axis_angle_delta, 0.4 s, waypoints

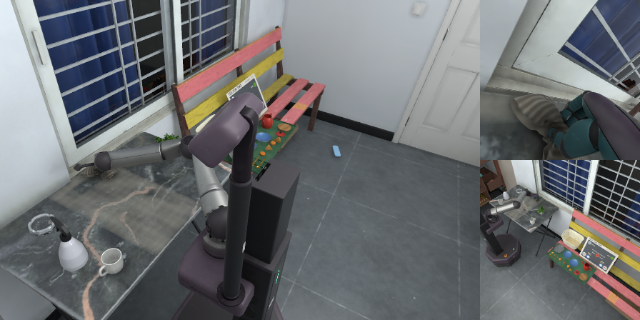R 761 -110 757, 22 -16 -96, 78 -57 27, 0, tips 23 40 122, 19 61 125, 3 49 126, -12 47 122, -27 49 109. Base. Camera -285 655 1771, 33 -71 -62, -88 -47 7

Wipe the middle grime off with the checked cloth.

position: -5.1 2.3 -0.3; rotation: 0.02 0.36 -0.93 0.6; thumb: -0.3 2.7 -1.5; index: 0.1 -1.7 -0.6; middle: 0.2 -1.2 -0.7; ring: 0.0 0.0 0.0; little: 0.0 0.0 0.0
base: 0.0 0.0 0.0
